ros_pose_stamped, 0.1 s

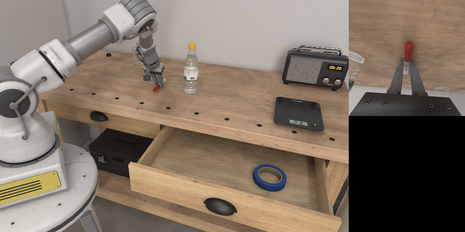R 546 451 176, 36 37 -86, -71 70 0, 16. Camera 133 -621 699, 35 78 -52, 91 -41 0
pose: {position: {x: 0.5458, y: 0.4507, z: 0.1757}, orientation: {x: -0.370, y: 0.889, z: 0.105, w: 0.247}}
gripper: {position: 0.0157}

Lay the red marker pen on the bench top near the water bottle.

pose: {position: {x: 0.5458, y: 0.4507, z: 0.1747}, orientation: {x: -0.370, y: 0.890, z: 0.104, w: 0.246}}
gripper: {position: 0.0317}
